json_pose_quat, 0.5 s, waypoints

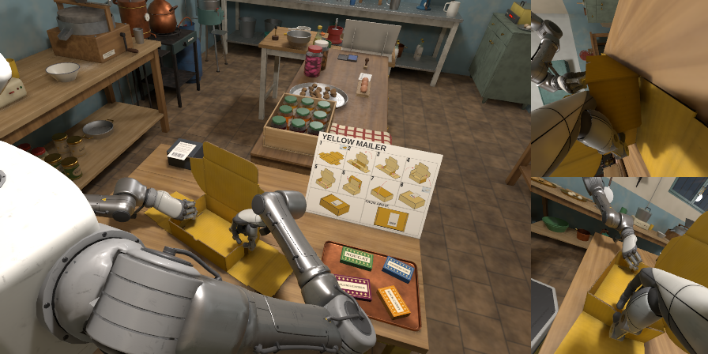R 519 -77 83, -18 4 -98, 12 99 2, 1, tips 18 38 122, 19 61 123, 7 48 68, -11 47 60. L 586 176 39, 84 -12 -52, 15 99 1, 0, tips 19 -43 122, 20 -57 123, 7 -48 67, -11 -46 60. Base. Camera -33 -444 885, 68 37 -63, 51 -86 5
{"right": {"position": [0.519, -0.077, 0.083], "rotation": [0.090, -0.057, -0.994, -0.015], "gripper": 0.001, "thumb": [0.018, 0.038, 0.122], "index": [0.019, 0.061, 0.123], "middle": [0.007, 0.048, 0.068], "ring": [-0.011, 0.047, 0.060]}, "left": {"position": [0.586, 0.176, 0.039], "rotation": [0.487, 0.068, 0.870, -0.032], "gripper": 0.000, "thumb": [0.019, -0.043, 0.122], "index": [0.020, -0.057, 0.123], "middle": [0.007, -0.048, 0.067], "ring": [-0.011, -0.046, 0.060]}, "base": [0.000, 0.000, 0.000]}

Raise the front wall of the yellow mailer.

{"right": {"position": [0.523, -0.197, 0.067], "rotation": [0.003, -0.047, -0.997, -0.068], "gripper": 0.012, "thumb": [0.017, 0.030, 0.122], "index": [0.018, 0.070, 0.123], "middle": [0.007, 0.047, 0.079], "ring": [-0.011, 0.044, 0.070]}, "left": {"position": [0.585, 0.176, 0.034], "rotation": [0.504, 0.069, 0.860, -0.029], "thumb": [0.021, -0.068, 0.109], "index": [0.025, -0.034, 0.106]}}
